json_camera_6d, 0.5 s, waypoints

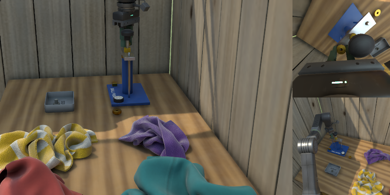R -75 -206 1555, -2 93 37, -53 30 -79, 27. Base. Camera 575, 2 -93 -37
{"arm": {"position": [-0.075, -0.206, 1.555], "rotation": [0.845, 0.209, -0.492, -0.534, 0.301, -0.790], "gripper": 0.027}, "base": [0.000, 0.000, 0.000]}

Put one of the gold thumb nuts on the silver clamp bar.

{"arm": {"position": [-0.075, -0.203, 1.557], "rotation": [0.845, 0.209, -0.492, -0.534, 0.302, -0.790], "gripper": 0.022}, "base": [0.000, 0.000, 0.000]}
